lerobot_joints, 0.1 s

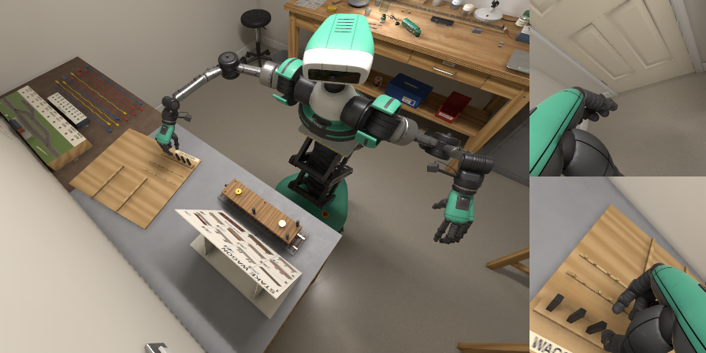R joints 113 78 -108 78 104 -51 -17, 567 -502 933, 0 0 -100, 98 21 0, 11, tips 15 28 124, 15 65 125, 7 43 74, -10 40 66, -22 39 59. L joints 136 138 -86 131 78 -94 12, 240 539 1029, 0 0 -100, -90 -43 1, 96, tips 15 12 123, 21 -106 124, 4 -106 125, -13 -107 122, -28 -104 102. Torso joints 218. Base. Camera 824 348 1826, -39 -39 -84, -65 76 -5
{"right_j1.pos": 113.4, "right_j2.pos": 78.4, "right_j3.pos": -108.4, "right_j4.pos": 77.6, "right_j5.pos": 104.1, "right_j6.pos": -50.5, "right_j7.pos": -17.2, "right_grip.pos": 12, "right_thumb_x.pos": 15.0, "right_thumb_y.pos": 28.2, "right_thumb_z.pos": 123.9, "right_index_x.pos": 14.9, "right_index_y.pos": 65.4, "right_index_z.pos": 125.2, "right_middle_x.pos": 6.6, "right_middle_y.pos": 43.3, "right_middle_z.pos": 74.0, "right_ring_x.pos": -9.8, "right_ring_y.pos": 40.0, "right_ring_z.pos": 66.0, "right_little_x.pos": -21.6, "right_little_y.pos": 39.2, "right_little_z.pos": 59.2, "left_j1.pos": 135.6, "left_j2.pos": 138.3, "left_j3.pos": -85.7, "left_j4.pos": 130.9, "left_j5.pos": 77.7, "left_j6.pos": -93.9, "left_j7.pos": 12.4, "left_grip.pos": 100, "left_thumb_x.pos": 15.1, "left_thumb_y.pos": 12.0, "left_thumb_z.pos": 123.1, "left_index_x.pos": 21.1, "left_index_y.pos": -105.7, "left_index_z.pos": 124.2, "left_middle_x.pos": 4.0, "left_middle_y.pos": -106.2, "left_middle_z.pos": 125.3, "left_ring_x.pos": -12.5, "left_ring_y.pos": -106.9, "left_ring_z.pos": 121.5, "left_little_x.pos": -28.1, "left_little_y.pos": -104.4, "left_little_z.pos": 102.2, "t1.pos": 217.5, "forward.pos": 0.0, "left.pos": 0.0, "turn_left.pos": 0.0}

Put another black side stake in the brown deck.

{"right_j1.pos": 113.0, "right_j2.pos": 78.3, "right_j3.pos": -108.5, "right_j4.pos": 77.6, "right_j5.pos": 104.2, "right_j6.pos": -50.0, "right_j7.pos": -17.3, "right_grip.pos": 12, "right_thumb_x.pos": 14.9, "right_thumb_y.pos": 28.0, "right_thumb_z.pos": 124.1, "right_index_x.pos": 15.4, "right_index_y.pos": 65.7, "right_index_z.pos": 125.2, "right_middle_x.pos": 6.5, "right_middle_y.pos": 43.3, "right_middle_z.pos": 74.1, "right_ring_x.pos": -9.8, "right_ring_y.pos": 40.2, "right_ring_z.pos": 66.3, "right_little_x.pos": -21.1, "right_little_y.pos": 39.0, "right_little_z.pos": 58.6, "left_j1.pos": 135.6, "left_j2.pos": 138.3, "left_j3.pos": -85.7, "left_j4.pos": 130.9, "left_j5.pos": 77.7, "left_j6.pos": -93.9, "left_j7.pos": 12.4, "left_grip.pos": 100, "left_thumb_x.pos": 15.1, "left_thumb_y.pos": 12.0, "left_thumb_z.pos": 123.1, "left_index_x.pos": 21.1, "left_index_y.pos": -105.7, "left_index_z.pos": 124.2, "left_middle_x.pos": 4.0, "left_middle_y.pos": -106.2, "left_middle_z.pos": 125.3, "left_ring_x.pos": -12.5, "left_ring_y.pos": -106.9, "left_ring_z.pos": 121.5, "left_little_x.pos": -28.1, "left_little_y.pos": -104.4, "left_little_z.pos": 102.2, "t1.pos": 217.5, "forward.pos": 0.1, "left.pos": -0.2, "turn_left.pos": 0.0}
